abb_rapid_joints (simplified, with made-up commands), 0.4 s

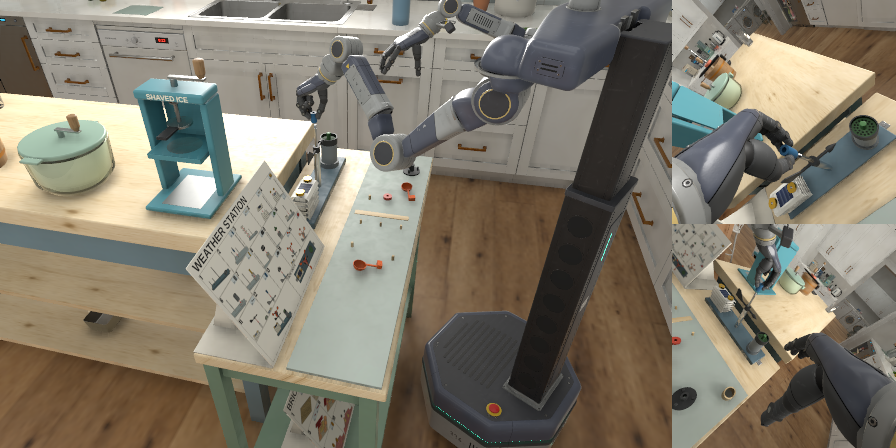R joints 41 74 -64 81 86 -68 -22, 584 -116 1118, 10 14 -98, 57 80 17, 96, tips 15 -12 123, 21 106 124, 4 106 125, -13 107 122, -28 104 102. L joints 15 54 -24 78 5 -94 27, 640 230 1075, 0 -1 -100, -94 -33 0, 10, tips 15 -34 123, 24 -59 125, 6 -58 125, -10 -42 56, -22 -42 51. Torso joints 658. Base. Camera -356 1167 1705, 56 -57 -61, -73 -69 -2
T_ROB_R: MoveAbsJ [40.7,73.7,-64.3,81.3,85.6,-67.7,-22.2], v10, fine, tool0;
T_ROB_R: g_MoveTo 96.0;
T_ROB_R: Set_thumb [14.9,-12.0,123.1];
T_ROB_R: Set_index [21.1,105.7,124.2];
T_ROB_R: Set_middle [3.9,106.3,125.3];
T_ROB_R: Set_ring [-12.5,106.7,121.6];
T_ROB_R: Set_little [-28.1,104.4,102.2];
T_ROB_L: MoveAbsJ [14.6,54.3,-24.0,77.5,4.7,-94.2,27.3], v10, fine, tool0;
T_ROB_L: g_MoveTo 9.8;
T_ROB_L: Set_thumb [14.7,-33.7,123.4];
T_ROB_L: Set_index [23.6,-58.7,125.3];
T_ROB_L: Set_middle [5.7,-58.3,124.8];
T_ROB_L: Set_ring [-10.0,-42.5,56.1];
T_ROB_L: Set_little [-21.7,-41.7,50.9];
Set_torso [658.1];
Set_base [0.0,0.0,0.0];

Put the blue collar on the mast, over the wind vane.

T_ROB_L: MoveAbsJ [15.1,51.7,-24.4,80.4,3.6,-92.0,28.1], v30, fine, tool0;
T_ROB_L: g_MoveTo 0.0;
T_ROB_L: Set_thumb [15.8,-42.2,120.7];
T_ROB_L: Set_index [22.8,-54.8,123.8];
T_ROB_L: Set_middle [6.0,-54.6,123.3];
T_ROB_L: Set_ring [-10.1,-42.7,55.8];
T_ROB_L: Set_little [-21.2,-41.3,51.8];
